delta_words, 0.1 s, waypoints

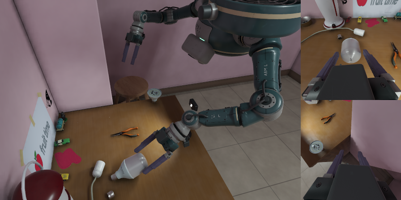R -115 503 922, -28 82 -49, -85 3 53, 46. L -29 616 406, -75 60 -28, -37 -3 93, 80. Camera 678, 0 64 77, 100 0 0

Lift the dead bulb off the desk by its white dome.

R right 0 L left 22 down 18 near 8 tipright 1
